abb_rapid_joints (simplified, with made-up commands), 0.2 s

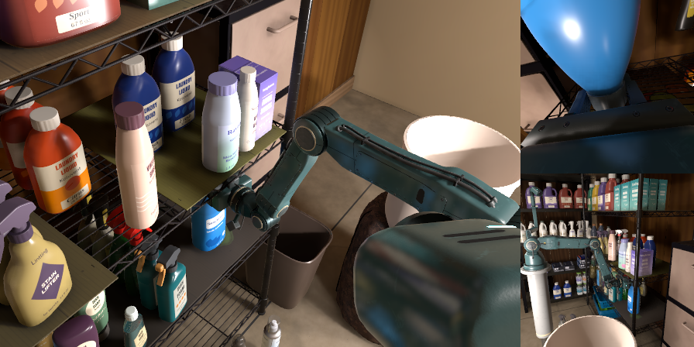R joints 9 88 80 -1 -76 -1, 675 -99 739, 99 -14 -3, 14 99 0, 52. Camera 76 582 1528, 40 -64 -65, -80 -59 8
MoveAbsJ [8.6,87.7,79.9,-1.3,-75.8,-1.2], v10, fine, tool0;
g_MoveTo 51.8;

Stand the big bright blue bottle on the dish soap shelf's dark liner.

MoveAbsJ [8.5,89.1,72.9,-1.1,-70.1,-1.1], v150, fine, tool0;
g_MoveTo 42.0;
